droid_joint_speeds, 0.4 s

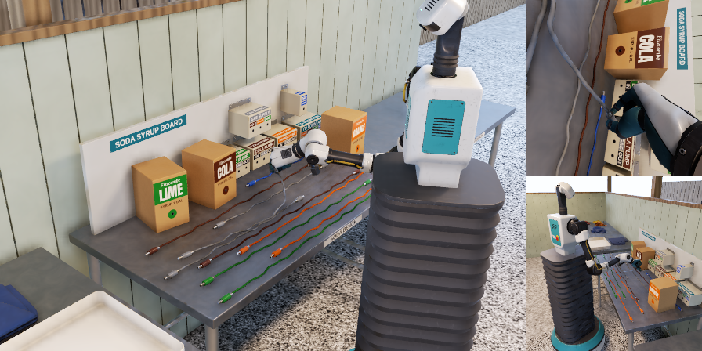R joints 1 18 97 0 -45 -34, 500 -398 85, 32 -59 -74, 88 47 1, 4, tips 14 33 124, 16 58 125, 7 45 63, -10 43 56, -22 42 51. Torso joints 432. Base. Camera 210 1594 1053, 15 -88 -44, -98 -17 1

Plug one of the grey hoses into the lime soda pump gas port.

[0.22, -0.02, -0.07, 0.78, -0.10, -0.97, 1.00, 0.002, 0.014, -0.008, 0.003, -0.014, -0.007, 0.000, 0.000, 0.000, 0.000, 0.000, 0.000, 0.000, 0.000, 0.000, 0.000, 0.000, 0.000, 0.000]
